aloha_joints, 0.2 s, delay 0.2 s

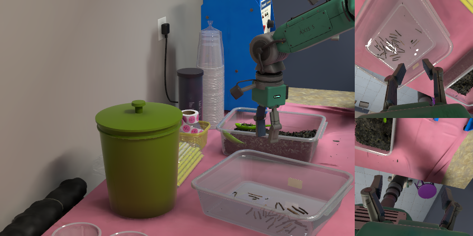R joints 159 19 46 114 -30 -67 55, 365 -130 318, 0 0 -100, 0 -100 0, 116. L joints 147 44 17 102 -54 -62 67, 485 434 172, 0 0 -100, 68 -73 0, 41. Torso joints 219. Base. Camera 282 1668 645, 31 -89 -32, -95 -32 -2
[2.573, 0.761, 0.303, 1.788, -0.945, -1.082, 1.171, 0.35, 2.780, 0.330, 0.806, 1.992, -0.530, -1.174, 0.959, 1.00, 0.219, 0.000, 0.000, 0.000]

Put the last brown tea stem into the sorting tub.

[2.591, 0.760, 0.303, 1.787, -0.935, -1.104, 1.166, 0.35, 2.781, 0.330, 0.806, 1.990, -0.529, -1.176, 0.958, 1.00, 0.218, 0.000, 0.000, 0.000]
